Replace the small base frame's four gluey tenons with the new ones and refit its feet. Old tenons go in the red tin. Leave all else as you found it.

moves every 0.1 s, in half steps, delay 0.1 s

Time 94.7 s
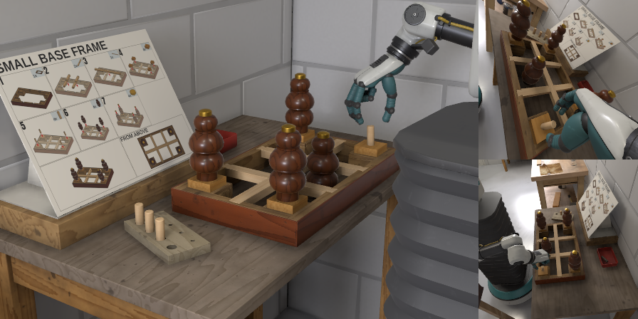C520 R573611620500600500401500488043t515516624i524574625m506574626r490540566l479539559e654569570

Rt500504500i500495500m500494500
Rt500505500i500495500m500494500
Rt500505500i500495500m500494500
Rt500505500i500495500m500494500
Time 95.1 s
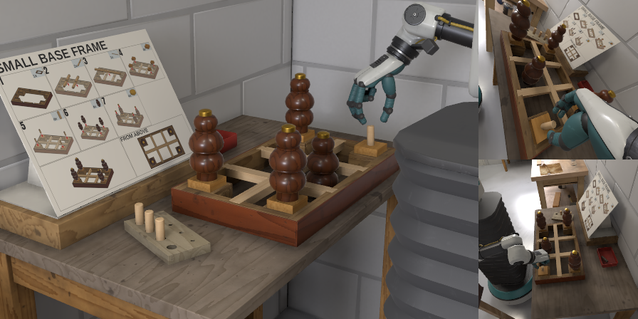C520 R573611620500600500401500488031t515521624i524568625m506566626r490540566l479539559e654569570

Rt500505500i500495500m500494500
Rt500505500i500495500m500494500
Rt500505500i500494500m500494500
Rt500505500i500494500m500494500
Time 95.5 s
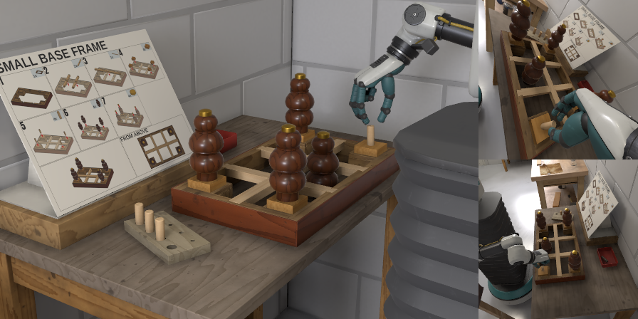C520 R573611620500600500401500488018t515527625i524561626m506559626r490540566l479539559e654569570

Rt500506500i500494500m500494500
Rt500506500i500494500m500495500
Rt500506500i500494500
Rt500506500
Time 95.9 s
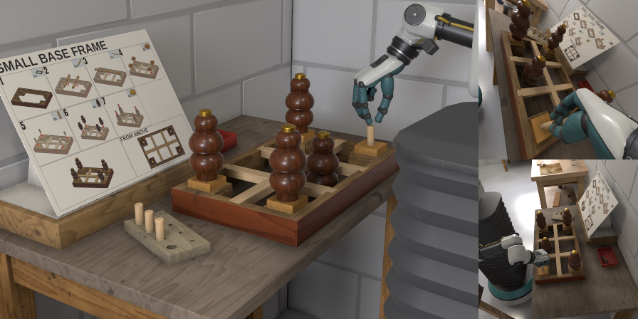C520 R573611620500600500401500488004t515534625i524554626m506552626r490540566l479539559e654569570

Rt500506499m500499499
Rt500506499
Rt500505500
R501498499t500504499i499497499m500497499
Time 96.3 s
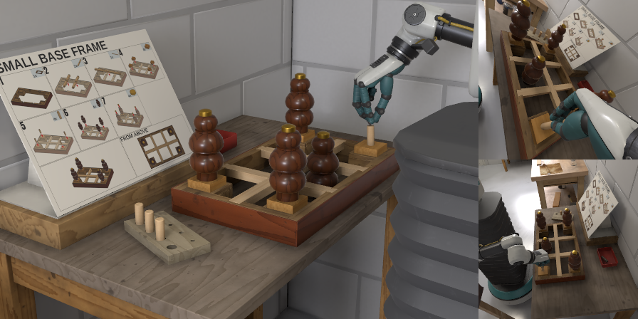C520 R573611620500600500401500488000t515540624i524551626m506551625r490540566l479539559e654569570

R504500499t501511496i498493497m499494497r500501498l500500498
R504500499t501511495r500500497l501500497
R501500499t500503499i499498499m500499499r500500497
R500500497r500500497l501501497
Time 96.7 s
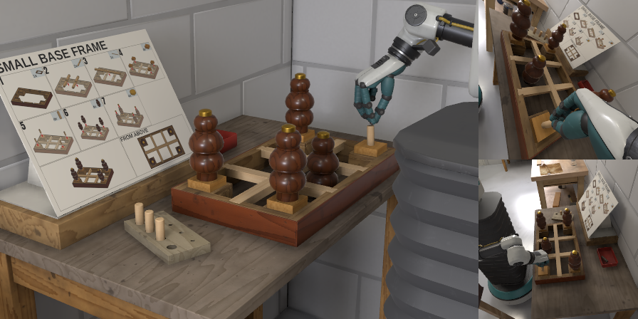C520 R574611620500600500401500488000t515542624i524549625m505549625r490540563l479539557e654568570

R500502497r500500497l500500498
R500504497r500501498l500501498
R499506499i500498499
R499508499
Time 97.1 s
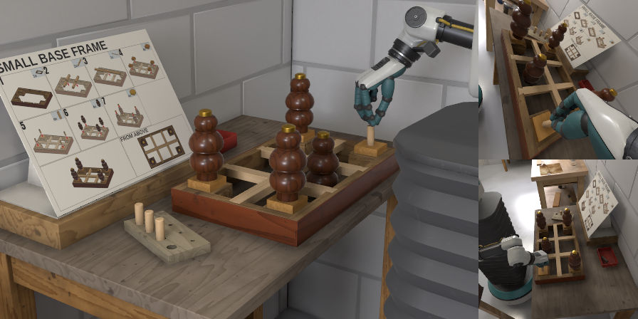C520 R574612620500600500401500488000t515541624i523550625m506550625r490541560l479540555e654569569

R500510500
R503512500
R503516500t501510496i498495498m500497499l500500501
R503520500t502518493i497492497m499493498r500501499l500500499
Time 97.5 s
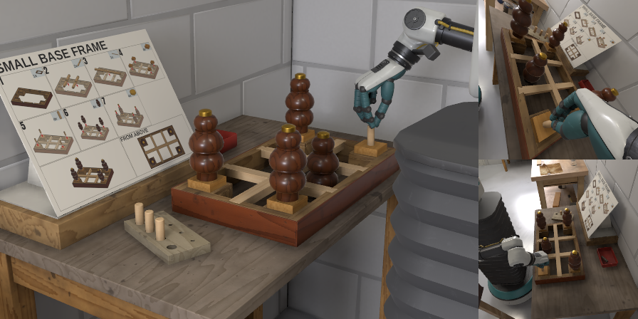C520 R574613620499600500401499488000t515541624i524550625m506548623r490541560l479540554e653570569

R503524500t502521491i497491496m499493497r500501498l500501498
R501528499r500501497
R500532497t501516493i497490496m500496499l500501498
R499532499t501509497i498492498m501499502
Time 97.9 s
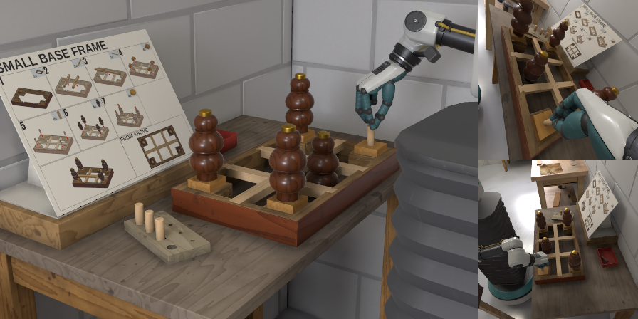C520 R575614621499600501401499488000t516544623i524550625m505544620r490542558l478541553e653570569

Rt500502499i499494498m501502503r500500501l500499501
hold
Rt499507498r500499503l501499502
Rt500509497i498495498
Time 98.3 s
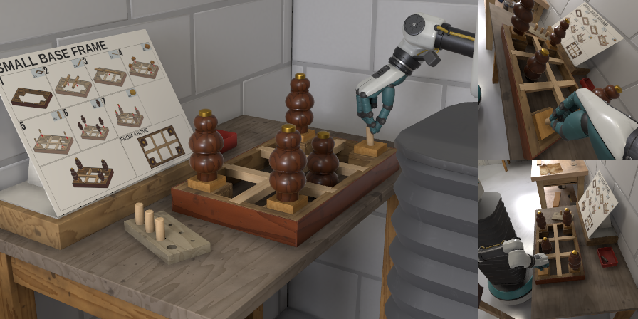C520 R575616621499600501401499488000t516541624i524549625m505537618r490542559l478541553e652571568

R499518496t500510497i498494498m501508505r500500501
R499524496t500511496m501507505
R497530497t500512496i497493497r500501499
R499532499t500513495i497493497m501507505
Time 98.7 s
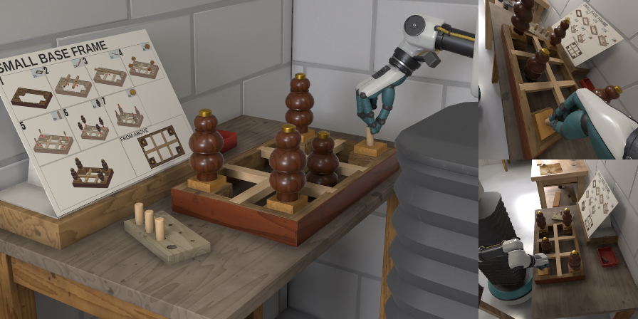C520 R574617621499600501401499488000t516541624i525548625m505536617r490542560l479540554e652571568

R500534500t500515494i497493497m501507505r499500499l500500499
R503536500t501516494i497492497m501506505r499500498
Rt501517493l500501499
R503536497t501518493i496491496m501506505l500501499
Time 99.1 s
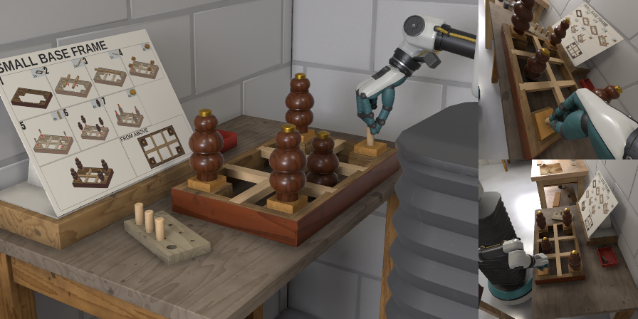C520 R575617621499600502401499488000t516541624i525548625m504535616r490542558l478541553e651572568

R500536494t501520492m501506505r500501499
hold
R497534497
Rt502521492i496490496m501508507r500501498l500500499
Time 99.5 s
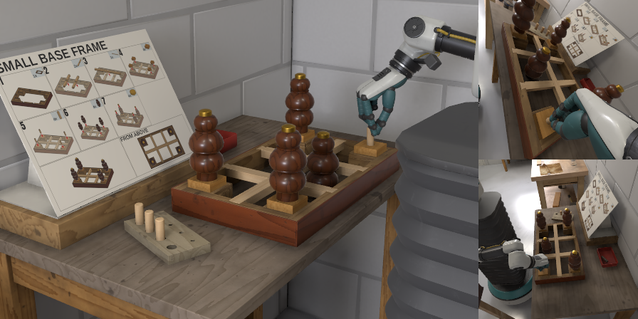C520 R575618621499600502401499488000t516541624i524548625m504532614r490543557l478541552e652572568

R497536500
R499536499
Rt502521491
hold
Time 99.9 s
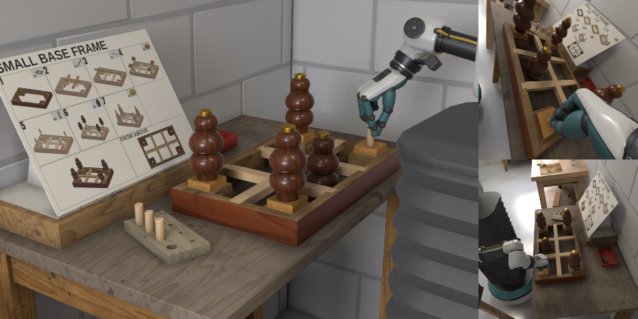C520 R575618620499600501401499488000t515541624i522548625m505530613r490543556l478541551e651573567

hold
R494510500
R492490500t502520491
R487470498t501509496i500499499m501518510r500499502l501500501
R487458495t501503498i501502499m500519509r500499504l501497503
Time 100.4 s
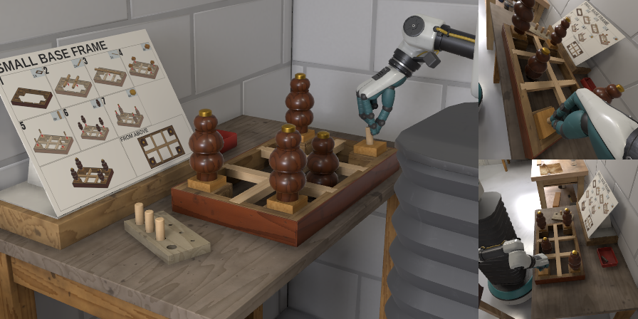C520 R574617621500600500401500488000t515544623i522549625m505533616r490543556l478541551e652572568

R493460493t500482502i502516500m501532509r500496507l501498507
R499472493t498467502i500525500m501540507r500498507
R502484496t498458502i500534501m501539504r500499505
Rt499468500i499531500m501531500r500500502l500500502
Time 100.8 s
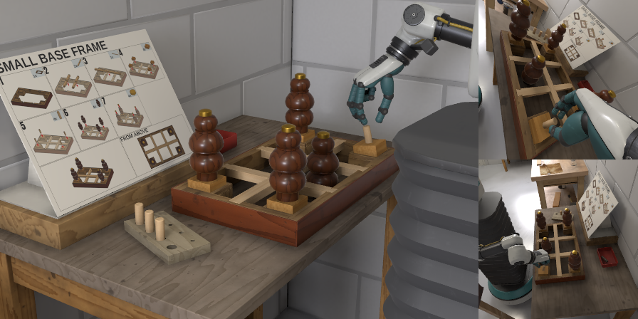C520 R573610620500600500401500488033t515523625i524571626m506572626r490540564l479539558e653569570

Rr500500502
Rm500509499
Ri500502499
hold
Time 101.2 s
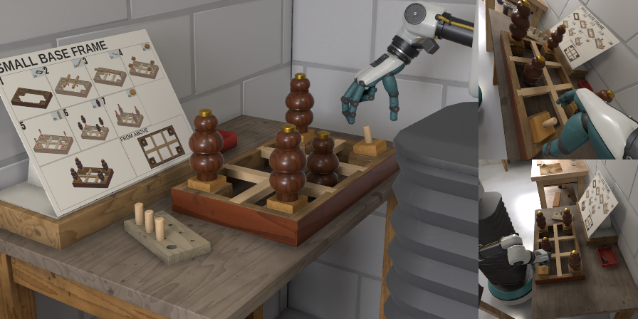C520 R573610620500600500401500488083t515498624i523596626m506596625r490540566l478539559e654568570

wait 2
Rt500504500i500495500m500495500
hold
Rt500504500i500495500m500495500
Rt500504500i500495500m500495500
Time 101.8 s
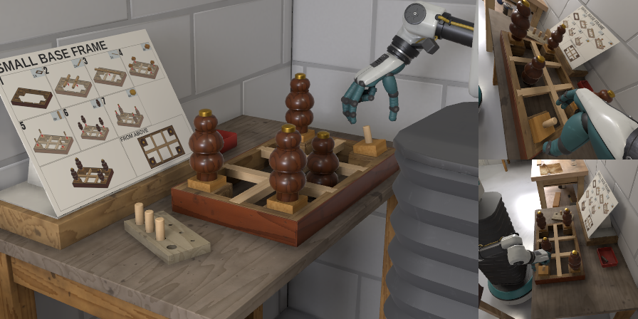C520 R573610620500600500401500488075t515501625i524591625m506591625r490540566l478539559e654568570

Rt500504500i500495500m500495500
Rt500504500i500495500m500495500
Rt500504500i500495500m500495500
Rt500504500i500495500m500495500
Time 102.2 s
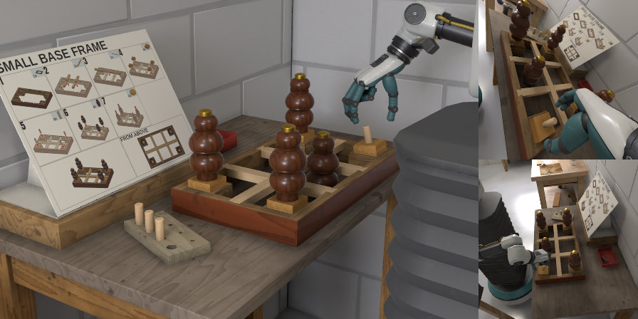C520 R573610620500600500401500488065t515506625i523585625m506586625r490540566l478539559e654568570

Rt500504500i500495500m500495500
Rt500504500i500495500m500495500
Rt500504500i500495500m500495500
Rt500504500i500495500m500495500
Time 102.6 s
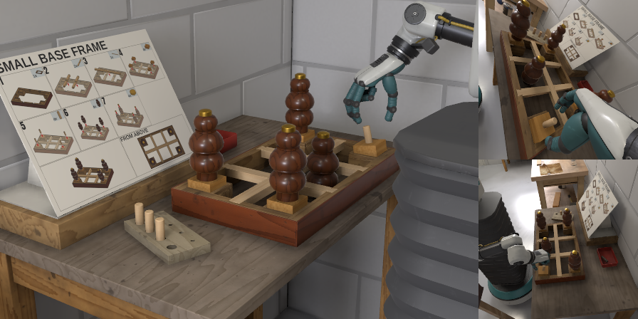C520 R573610620500600500401500488054t515510625i523579625m506579625r490540566l478539559e654568570

Rt500504500i500495500m500495500
Rt500504500i500495500m500495500
Rt500504500i500495500m500495500
Rt500505500i500495500m500495500
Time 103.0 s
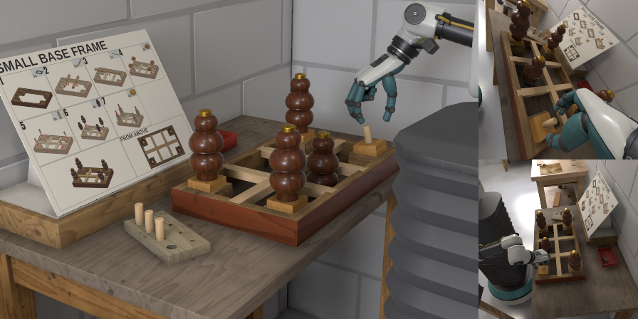C520 R573610620500600500401500488043t515515625i523572625m506573625r490540566l478539559e654568570

Rt500505500i500495500m500495500
Rt500505500i500495500m500495500
Rt500505500i500495500m500495500
Rt500505500i500495500m500495500
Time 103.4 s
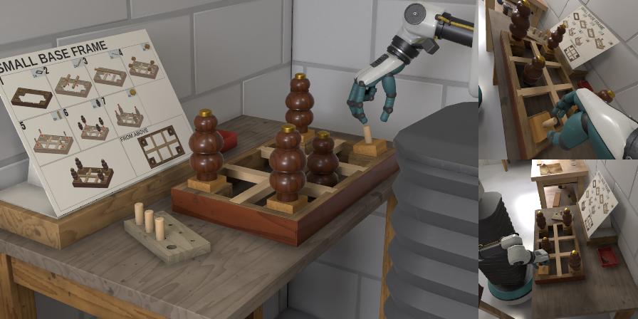C520 R573610620500600500401500488030t515521625i523566625m506566625r490540566l478539559e654568570

Rt500505500i500495500m500495500
Rt500506500i500495500m500495500
Rt500506500i500495500m500495500
Rt500506500i500495500m500495500
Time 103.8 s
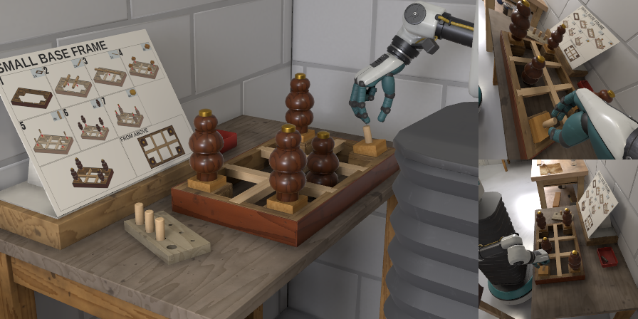C520 R573610620500600500401500488018t515527625i524560626m506560625r490540566l478539559e654568570

Rt500506500i500495500m500495500
Rt500506500i500494500m500495500
Rt500506500i500494500m500494500
Rt500506500
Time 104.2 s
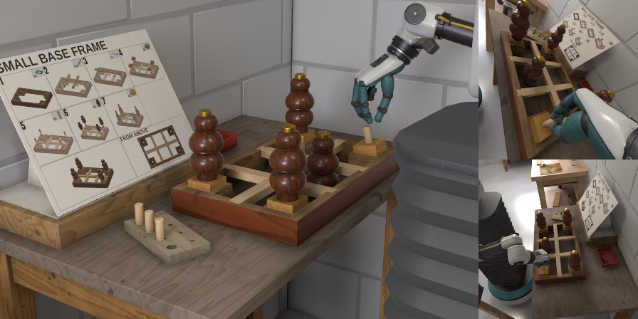C520 R573610620500600500401500488004t515535625i524554626m506554626r490540566l478539559e654568570

Rt500506500
Rt500506500
R496498498t500506498i499497499m500497499r500500499
R491500502t501509496i499495498m500496497r500500498l501500498
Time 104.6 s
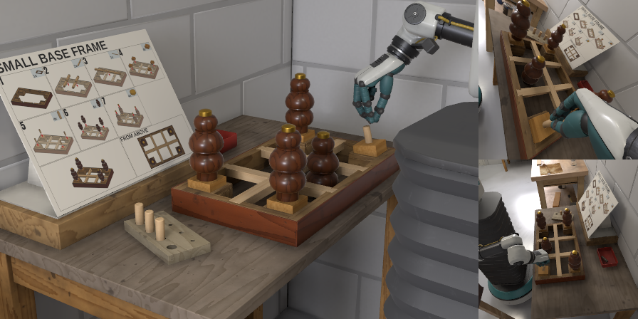C520 R573610620500600500401500488000t515541625i524551626m506551626r490540566l478539559e654568570

R491500502t501507497i499496498m500496498r500500497
R496500501t500503499i500499499m500499499r500500497l501501497
R499502499t500503499i499499499r500500497
R500502497l500500498
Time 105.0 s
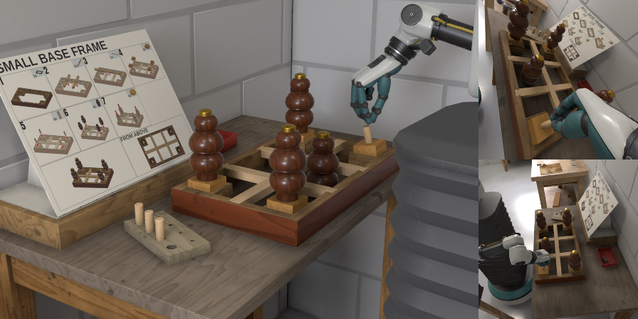C520 R572611621500600500401500488000t515541624i524550625m507550625r490540563l479540557e651570570

R500504497t500504499r500501498l500500498
R500508497l500500499
R500510500
R500510500
